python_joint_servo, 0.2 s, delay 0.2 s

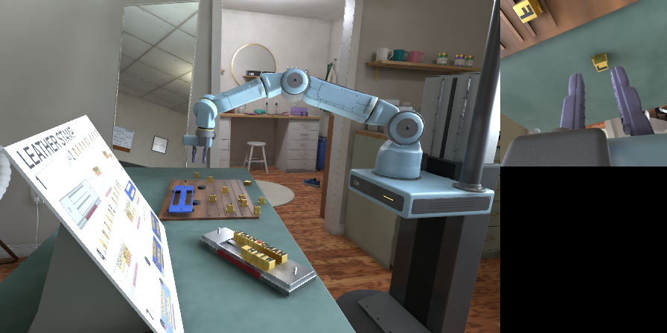R joints 26 67 20 49 -41 73 -107, 733 -228 78, 8 -2 -100, 97 -22 8, 26. Torso joints 526. Base. Camera 840 943 312, -24 -95 -21, -97 23 4
arm.servo_j([0.457, 1.165, 0.351, 0.860, -0.712, 1.278, -1.876])
arm.gripper.move(0.026)
torso.move(0.526)
base.move(0.000, 0.000, 0.000)

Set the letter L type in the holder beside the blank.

arm.servo_j([0.484, 1.237, 0.368, 0.795, -0.725, 1.272, -2.023])
